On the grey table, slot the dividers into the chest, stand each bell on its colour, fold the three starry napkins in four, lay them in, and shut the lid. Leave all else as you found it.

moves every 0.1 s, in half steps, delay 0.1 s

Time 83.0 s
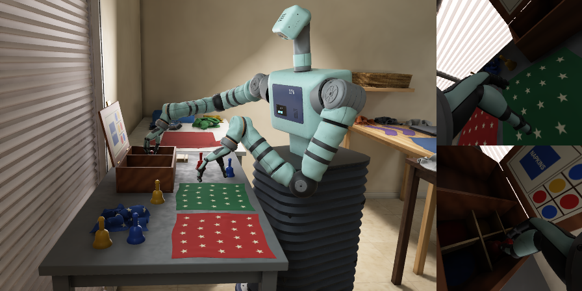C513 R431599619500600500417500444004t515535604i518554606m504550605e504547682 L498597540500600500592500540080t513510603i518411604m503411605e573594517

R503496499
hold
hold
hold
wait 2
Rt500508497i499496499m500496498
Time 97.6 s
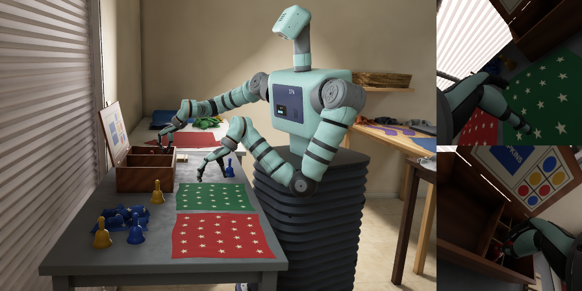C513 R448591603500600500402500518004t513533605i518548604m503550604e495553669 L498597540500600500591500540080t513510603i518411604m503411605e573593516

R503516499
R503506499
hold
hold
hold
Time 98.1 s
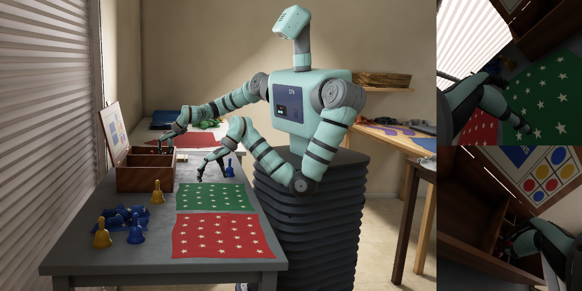C513 R448596603500600500402500518004t513533605i518548604m503550604e497556669 L498597540500600500592500540080t513510603i518411604m503411605e573593516

R503498499
R503500499
R503502499500502500500
R503504499
R503504499
R504502499
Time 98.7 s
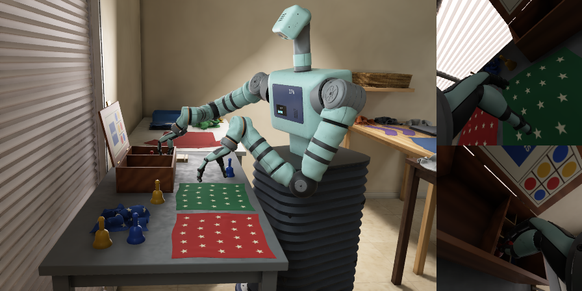C513 R448598603500600500402500519004t513533605i518548604m503550604e497556669 L498597540500600500592500540080t513510603i518411604m503411605e573593516

R504500499
R503500499
hold
hold
Rt499503499i500497499m500496498
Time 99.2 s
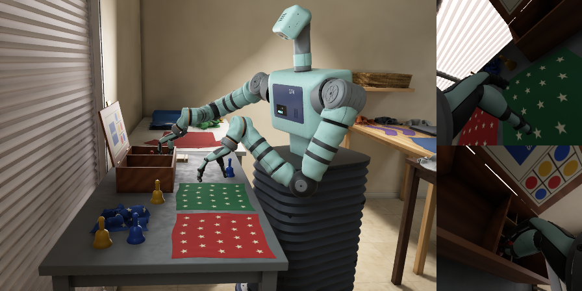C513 R448599603500600500402500519004t513533605i518548604m503550604e497557669 L498597540500600500592500540080t513510603i518411604m503411605e573593516

R500498500t500501500i500499500m500499500
Rt500499500i500501500m500501500
Ri500502500m500502500
Rt500499499i500503500m500502500
Rt500498499i500503500m500503500
Rt500493499i500506500m500506500
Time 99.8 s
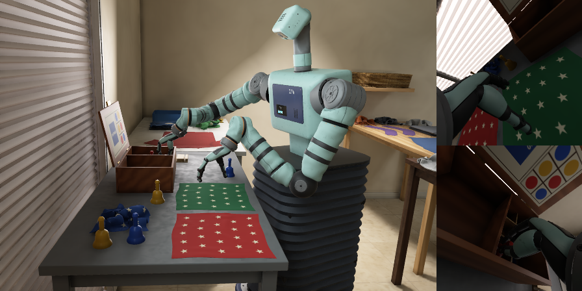C513 R448599603500600500402500519009t513530605i519550604m503552604e497557669 L498597540500600500591500540080t513510603i518411604m503411605e573593516

Rt500491500i500506501m500507501
Ri499504501m500504501
Rt499496500i499502501m500501501
R503492499t499497500i499502500m500499500
R503478499t499497500
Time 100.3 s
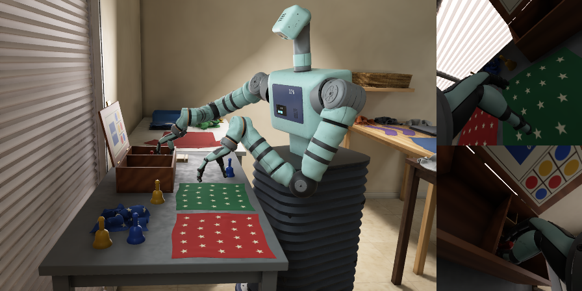C513 R447599603501600500402501519022t513523604i518556605m503559605e497557669 L498598540500600500592500540080t513510603i518411604m503411605e573593517

R503460497499498502500t499497500i500501500
R502440488501494503500t500499500
R501430477502488501500
R501442463500484500500
R502462453500480500500
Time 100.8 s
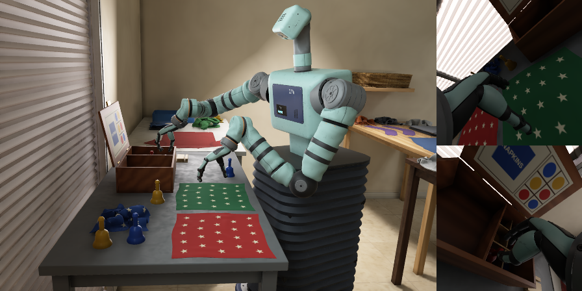C513 R447587600499600500401499514025t513521604i518558605m503558605e494552668 L498597540500600500591500540080t513510603i518411604m503411605e573593516

R504480459500474500500
R505492470500470500500
R505496464500466500500
R505496456500466500500
R505496451500468500500
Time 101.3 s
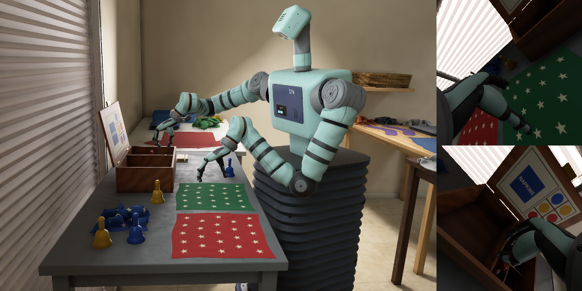C513 R448583589500600501401500488025t513521604i518558605m503558605e491552663 L498597540500600500592500540080t513510603i518411604m503411605e573593517

R505496449498468499500
R507496452497468501500
R506498454499468502500
R506498454500468500500
R507496452500468500500
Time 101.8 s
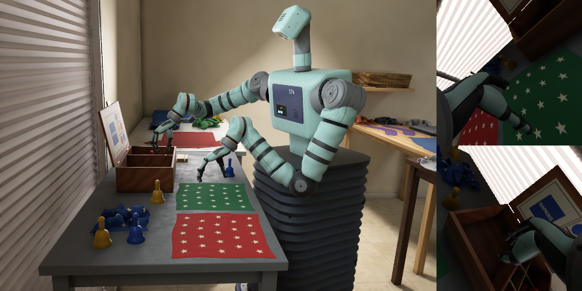C513 R448583576499600500409500458025t513521604i518558605m503558605e488554657 L498597540500600500591500540080t513510603i518411604m503411605e573593517

R505496449500468500500
R505496449498468499500
R507496452498468499500
R507496452499468502500
R505496451499468502500
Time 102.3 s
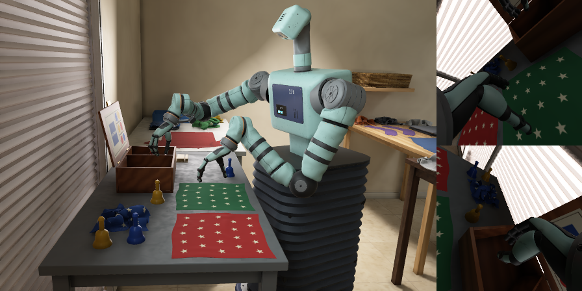C513 R449583562500600500427500432025t513521604i518558605m503558605e485555648 L498597540500600500591500540080t513510603i518411604m503411605e573593517

R505496451500468500500
R507496452500468500500
R506498454500468500500
R506496454500468500500
R506496454498468499500
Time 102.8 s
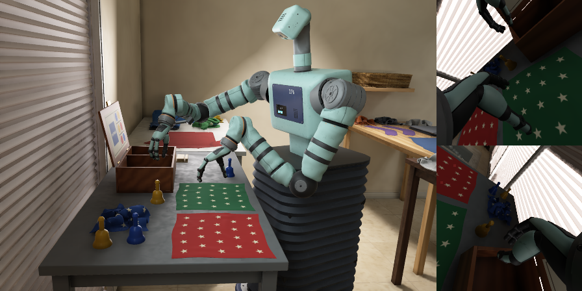C513 R450583549500600501451500413025t513521604i518558605m503558605e482554638 L498597540500600500591500540080t513510603i518411604m503411605e573593517

R504496459498468499500
R504496466499468502500
R504502466499472502500
R506512460500478500500
R505528456500484500500
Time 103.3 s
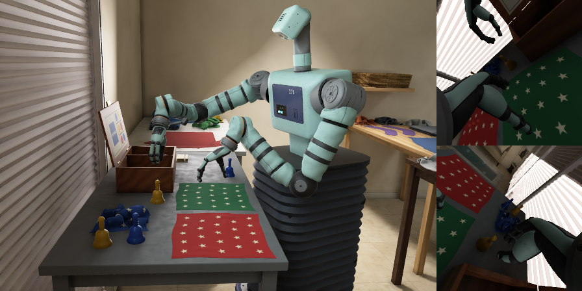C513 R451584537500600500482500402025t513521604i518558605m503558605e481553624 L498597540500600500591500540080t513510603i518411604m503411605e573594517

R505538458500490500500
R505534470499494502500
R503522482499496502500
R502510494
R503500499
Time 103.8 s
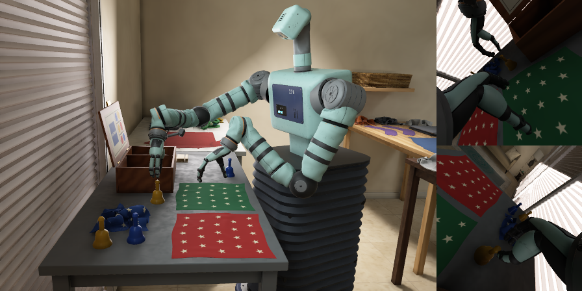C513 R451592528500600500490500401025t513521604i518558605m503558605e483556617 L498597540500600500592500540080t513510603i518411604m503411605e573594517

hold
hold
hold
R502502501500498500500
R502510501
R502516501
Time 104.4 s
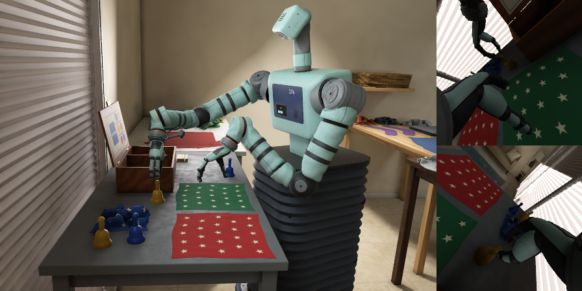C513 R451593528500600500491500400025t513521604i518558605m503558605e483556616 L498597540500600500591500540080t513510603i518411604m503411605e573594517

R504522501
R504524501
R502520501
R502512501
R502508501
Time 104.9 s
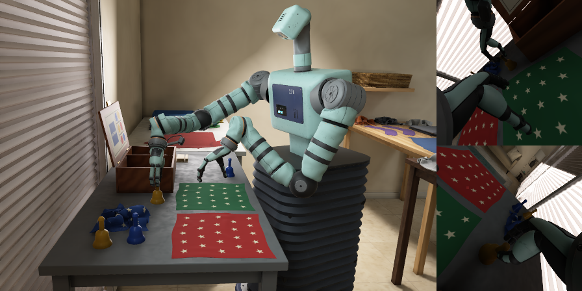C513 R451600528500600500491500400025t513521604i518558605m503558605e485559616 L498597540500600500592500540080t513510603i518411604m503411605e573594517

hold
hold
hold
Rt500504501i501497500m500496501
Rt500505501i501494499m500494499
Rt500506500i501494499m500494498
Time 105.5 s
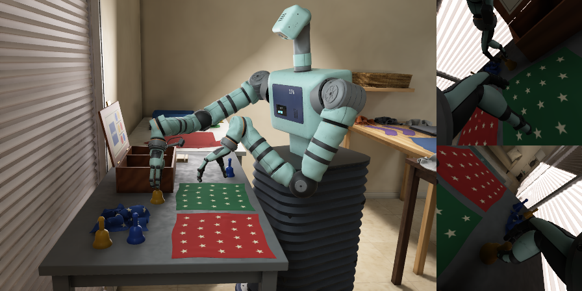C513 R451601528500600500491500400019t513523605i518555605m503555605e485560616 L498597540500600500592500540080t513510603i518411604m503411605e573594517

Rt501507499i500494498m500493497
Rt501508499i499494499m500494498
Rt501507500i499495499m501495499
Rt500507499i499495499m501495498
Rt500509498i500494498m501494498
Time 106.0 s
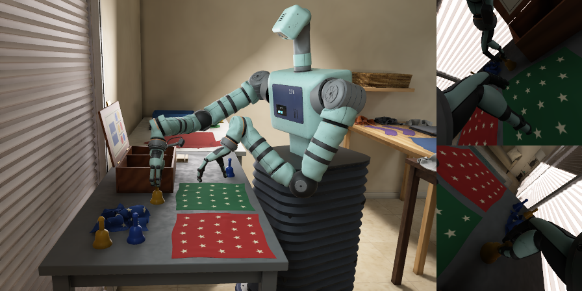C513 R451601528500600500491500400006t513529605i518549604m504548603e485560616 L498597540500600500592500540080t513510603i518411604m503411605e573594517

Rt500511497m500494497
Rt499512497m500494496
Ri499495498m500494496
Rt498512496
R502494501
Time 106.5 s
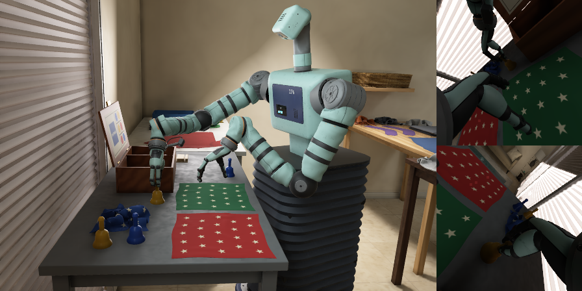C513 R451601528500600500491500400005t513530605i518548604m503547602e485560616 L498597540500600500592500540080t513510603i518411604m503411605e573594517

R502478501
R502458501
R501436503
R500416506500498500500
R496408513
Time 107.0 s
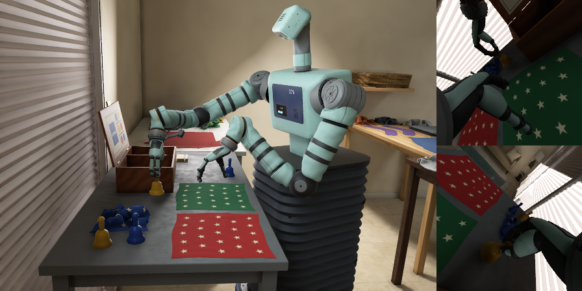C513 R451590529500600500491500400005t512530605i518548604m503548602e483556617 L498597540500600500592500540080t513510603i518411604m503411605e573594517

R492410520501496498500
R483424541
R477442562500496500500
R472466577500494500500
R470488585501492498500e501502551
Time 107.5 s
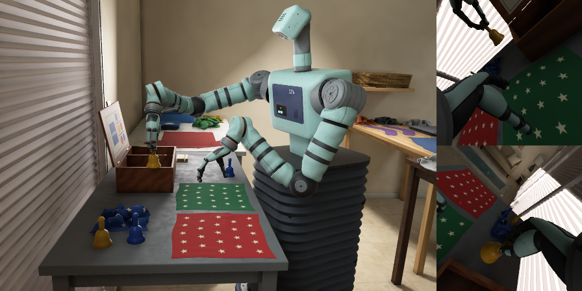C513 R445570543500600500495500400005t512530605i518548604m503548602e478545628 L498597540500600500592500540080t513510603i518411604m503411605e573594517

R469496587500492500500
R468500589500494500500
R468498589500494500500
R469498587502494501500
R470498585502494501500
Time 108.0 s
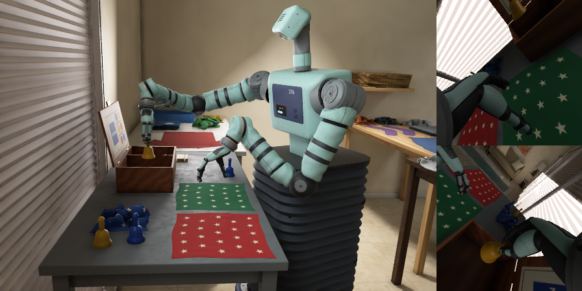C513 R437570565500600499501499400005t512530605i518548604m503548602e479546640 L498597540500600500592500540080t513510603i518411604m503411605e573594517

R470498585
R470498585501496498500
R469498587501494498500
R469498587502494501500
R470498585502494501500
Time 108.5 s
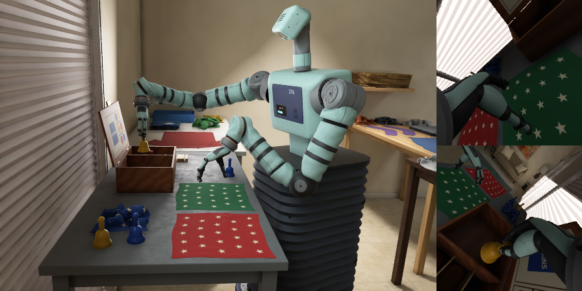C513 R427571589501600499506499400005t512530605i518548604m503548602e481543651 L498597540500600500592500540080t513510603i518411604m503411605e573594517

R470496583502494501500
R468496582502494501500
R471502575502494501500
R474504563502494501500
R480504544
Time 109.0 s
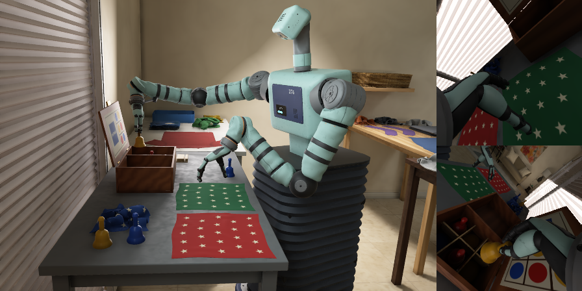C513 R417572614501600500513499401005t512530605i518548604m503548602e481538654 L498597540500600500592500540080t513510603i518411604m503411605e573594517

R488504526502496501500
R496500511
hold
hold
hold
hold
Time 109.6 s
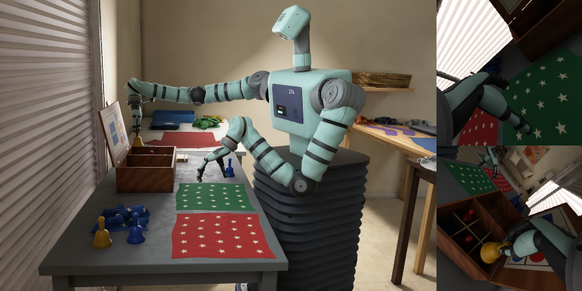C513 R415573618501600500515500401005t512530605i518548604m503548602e480536652 L498597540500600500592500540080t513510603i518411604m503411605e573594517

R504504499
R504514499
R503524499
R503534499
R504538499
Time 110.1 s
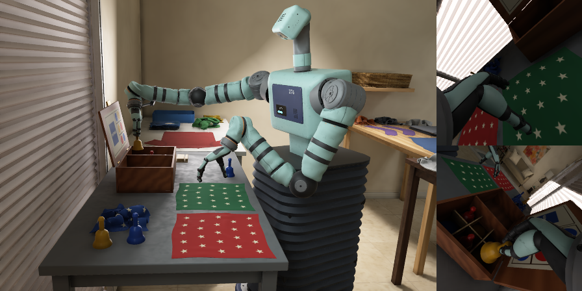C513 R415579618501600500515500401005t512530605i518548604m503548602e480539651 L498597540500600500592500540080t513510603i518411604m503411605e573594517

R504538499499500502500
R504538499
R504538499
R503538499
R503534499
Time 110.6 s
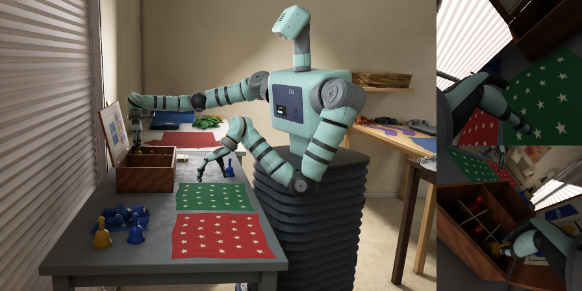C513 R415592618500600500515500401005t512530605i518548604m503548602e481544648 L498597540500600500592500540080t513510603i518411604m503411605e573594517

R504524499
R504514499
R504504499
hold
hold
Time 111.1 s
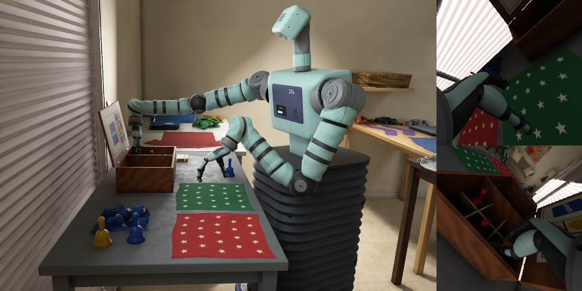C513 R415596618500600500515500401005t512530605i518548604m503548602e480545646 L498597540500600500592500540080t513510603i518411604m503411605e573594517

hold
hold
R505494497
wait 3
R504496499
R504500499
R506502500
R506504502
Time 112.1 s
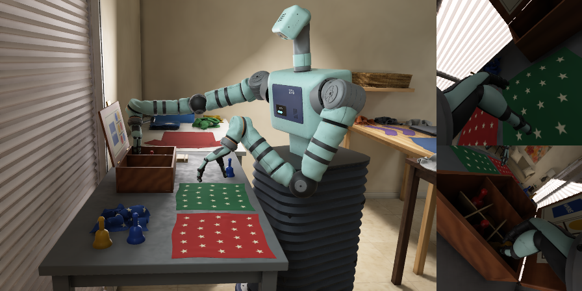C513 R415597617500600500515500401005t512530605i518548604m503548602e481545646 L498597540500600500592500540080t513510603i518411604m503411605e573594517

R504504501
R504502499
R504500499
R504498499501500498500
R504498499
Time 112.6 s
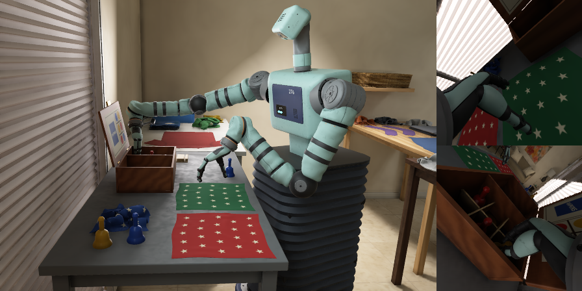C513 R415599618500600500515500401005t512530605i518548604m503548602e481546646 L498597540500600500592500540080t513510603i518411604m503411605e573594517

hold
hold
Rt499505498i500496498m500495497
R505496497501500503500t500502499i500499499m500498499
Rt500499500i500501500m500501500
Ri500502500m500502500
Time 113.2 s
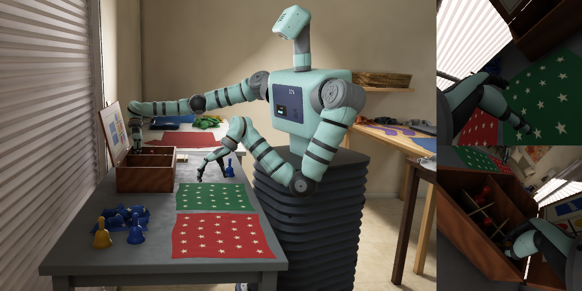C513 R415599618500600501515501401006t512529605i518548603m503547602e481546646 L498598540500600500592500540080t513510603i518411604m503411605e573594517

Rt500499500i500502500m500503500
Rt500498500i500503501
Rt500494500i500506501m500506501
Rt500494499i500506501m500506502
hold
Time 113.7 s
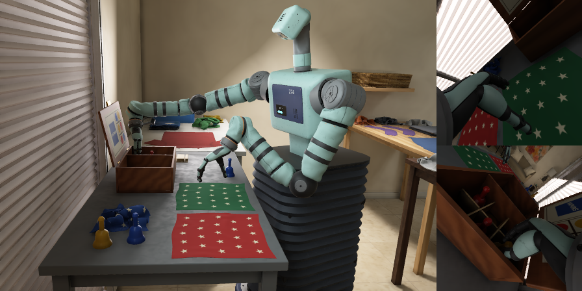C513 R415599618500600501515501401015t512525605i518553604m503553603e481546646 L498597540500600500592500540080t513510603i518411604m503411605e573594517

Ri499501501m501501502
R504494501t500495500i499501500m501501501
R503478503
R505460504t501494500
R518440503t501495501
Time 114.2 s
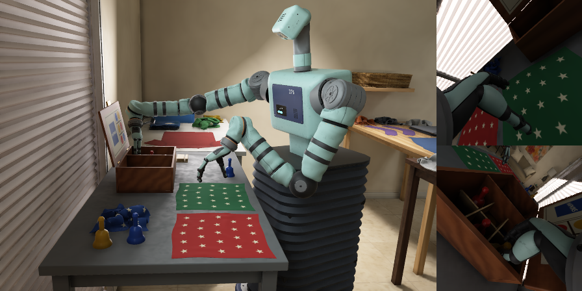C513 R415596617500600501515501401020t512523604i517556605m504556605e481545648 L498598540500600500591500540080t513510603i518411604m503411605e573594517

R533428502i500500501
R553438498498498499500t500501500
R571456493498494499500
R584478486498488499500t500502500
R589494484499484497500
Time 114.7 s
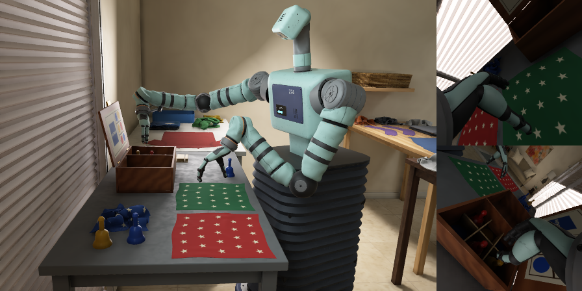C513 R426583617499600501517501401024t513520604i517557606m504557605e488546663 L498597540500600500592500540080t513510603i518411604m503411605e573594517

R591500484499484497500
R591500482499484497500
R594500481499484497500
R594500481499484497500
R593500483499484497500
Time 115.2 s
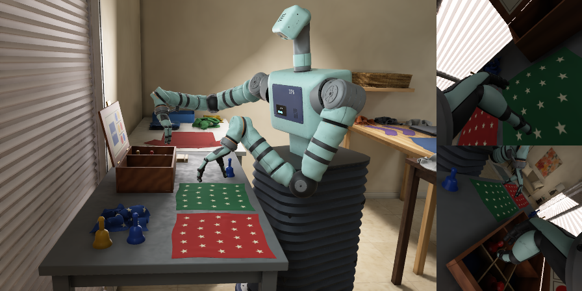C513 R450583613499600501531501405023t513521605i517556606m504557605e498548676 L498597540500600500592500540080t513510603i518411604m503411605e573594517

R591500482499484497500
R591502482498484499500
R593502483500484500500
R594500481501484498500
R591500482499484497500
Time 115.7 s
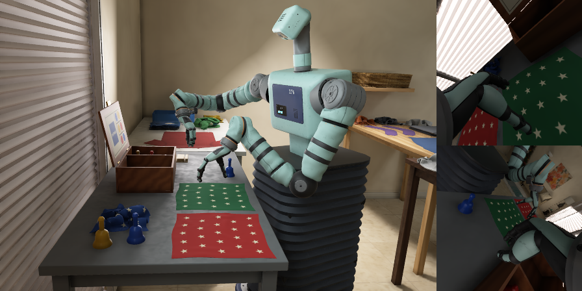C513 R475584608499600500545501411023t513522605i517556606m504557605e507548684 L498597540500600500592500540080t513510603i518411604m503411605e573594517

R591504484499484497500
R592510487499486497500e524518510
R591518491498490499500e532526510
R587524496500494500500e536526511
R580524498501494498500
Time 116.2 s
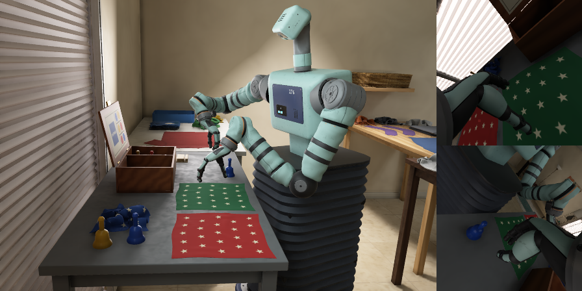C513 R502588604499600500556500417023t513522605i517556606m504557605e516553688 L498598540500600500592500540080t513510603i518411604m503411605e573594517

R568520498
R549514498500496500500
R532508497
R517502499
hold
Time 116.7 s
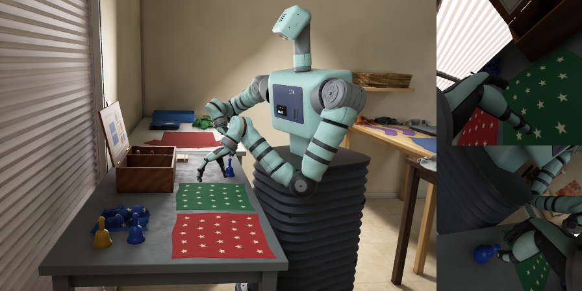C513 R516592604500600500559500419023t513522605i517556606m504557605e521556690 L498597540500600500592500540080t513510603i518411604m503411605e573594517

hold
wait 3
R503498499
R503500499
hold
hold
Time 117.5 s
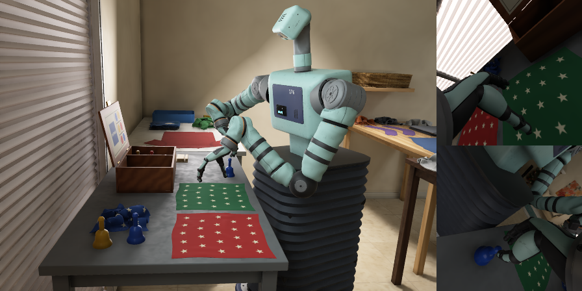C513 R516593604500600500559500419023t513522605i517556606m504557605e521556690 L498597540500600500592500540080t513510603i518411604m503411605e573594517

R500498500
hold
R503498499t499498500i500502500m500502501
R503502499
R503508499m500502500
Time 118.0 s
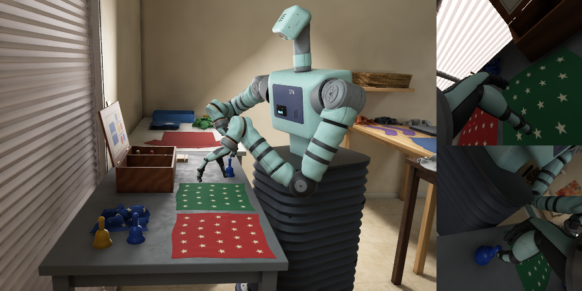C513 R516593604500600500559500419024t513521605i517557606m504557605e522556690 L498597540500600500592500540080t513510603i518411604m503411605e573594517

R503516499
R502522501
R504522501e515520492
R503518499500498500500
R503512499
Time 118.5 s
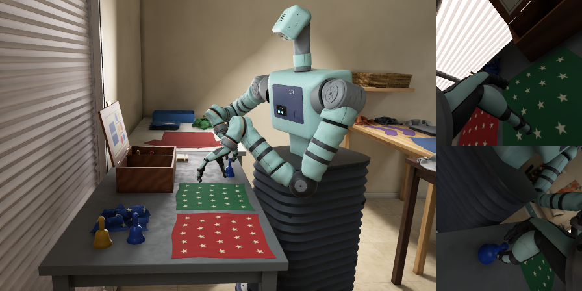C513 R516599604500600500559500420027t512520605i517558606m504559605e525561688 L498597540500600500592500540080t513510603i518411604m503411605e573594517

R503508499500500500500
hold
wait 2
Rt500505501i501497501m499496501
Rt500506501i501493499m499494499
Rt500507500i501493498m500494498
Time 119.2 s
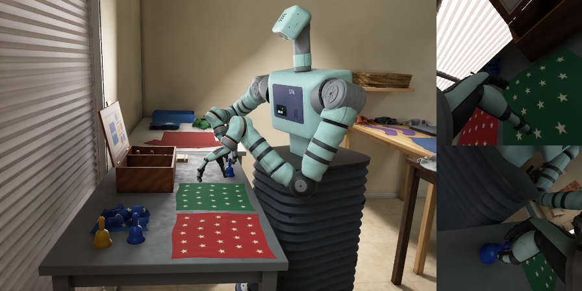C513 R516601604500600500559500420023t512522605i518557606m503557606e525561688 L498597540500600500592500540080t513510603i518411604m503411605e573594517

Rt501509499i500493498m500493497
Rt502510498i500493498m501494498
Rt502509498m500495498
Rt501510498i499494498m500495499
Rt501511497i499494498m500495499
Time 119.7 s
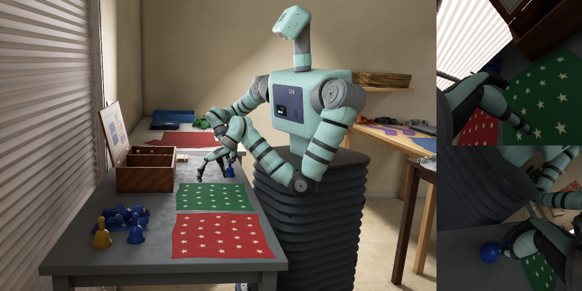C513 R516601604500600500559500420006t514530605i519549604m503549603e525561688 L498597540500600500592500540080t513510603i518411604m503411605e573594517

Rt500511497
Rt499512497
Rt499512496
Rt499512496
R502494501
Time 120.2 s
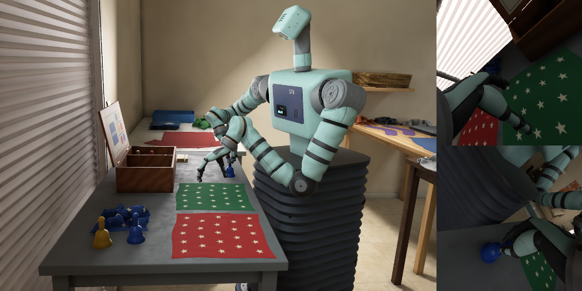C513 R516601604500600500559500420005t513531605i518549604m503548603e525561688 L498597540500600500592500540080t513510603i518411604m503411605e573594517

R500482500
R494466500500502500500
R477456506500508500500
R459454510500516500500
R445452514500520500500e488464511
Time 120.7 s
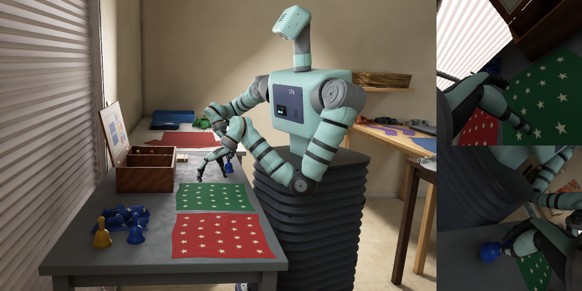C513 R513595605500600500557500418005t513532605i518549604m503548604e522556690 L498597540500600500592500540080t513510603i518411604m503411605e573594517

R438450518500522500500e490464512
R435448520502524501500e488462511
R435448520502526501500
R433450519499526502500
R433454519499526502500
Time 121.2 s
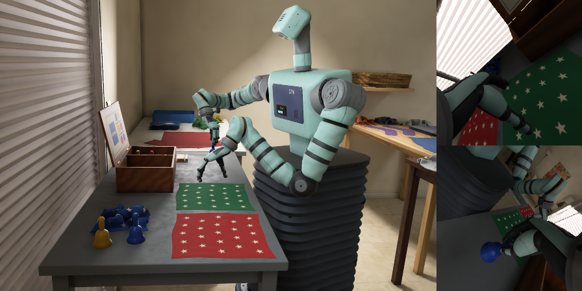C513 R494580610501600500535500406005t513532605i518549604m503548604e519544693 L498597540500600500592500540080t513510603i518411604m503411605e573594516

R436462516501528503500
R440470513501530503500
R446480513500532500500
R450486512500532500500
R451492510501532503500
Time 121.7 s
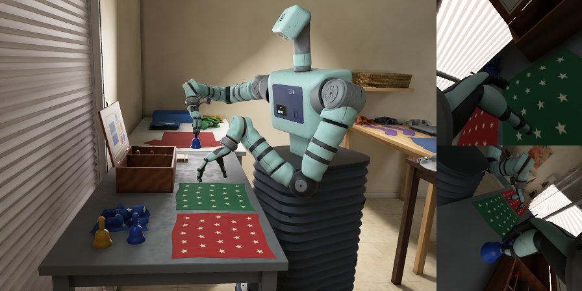C513 R478572614501600500511500401005t513532605i518549604m503548604e517538694 L498597540500600500592500540080t513510603i518411604m503411605e573594516

R451494510501532503500
R453496509499530502500
R454498507499530502500e492506493
R456498507500532500500e490506493
R455496509500532500500
